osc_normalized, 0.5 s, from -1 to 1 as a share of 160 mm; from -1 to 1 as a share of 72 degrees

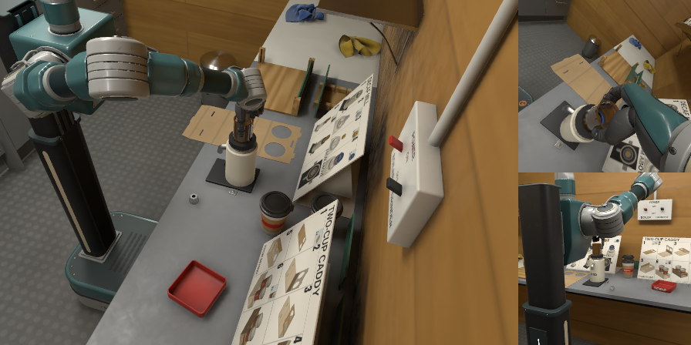R 486 79 225, -1 0 -100, -17 98 0, 50, tips 16 13 124, 24 77 125, 5 79 125, -10 40 64, -21 39 58. Base. Camera 690 -745 912, -12 68 -72, 96 25 8

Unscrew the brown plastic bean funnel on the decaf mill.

[0.002, -0.004, 0.004, 0.002, 0.001, 0.659, 0.29, -0.008, 0.017, -0.012, -0.002, -0.026, -0.010, -0.001, -0.027, -0.007, 0.001, -0.001, -0.028, 0.000, 0.000, -0.025, 0.000, 0.000, 0.000]
